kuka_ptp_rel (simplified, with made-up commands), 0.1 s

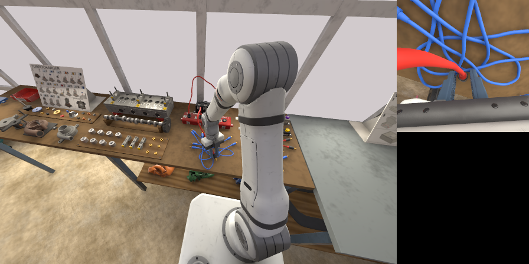R joints -26 28 125 -5 46 -8, 387 142 30, -25 -19 -95, 61 -79 0, 24. Torso joints 495. Base. Head 10 50. Camera 0 164 672, 63 11 -77, 17 -98 0

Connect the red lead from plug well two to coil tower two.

PTP_REL {A1 0.01, A2 0.05, A3 -0.07, A4 -0.03, A5 0.04, A6 -0.07}
GRIP(0.2)
